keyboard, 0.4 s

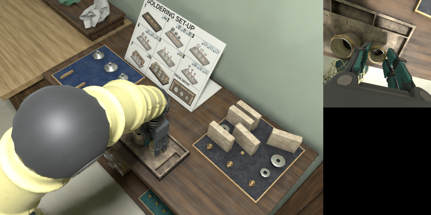R -18 894 529, 0 100 0, 69 0 -73, 41. Camera 977, 0 79 61, 100 0 0

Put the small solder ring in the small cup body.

> f1 z11
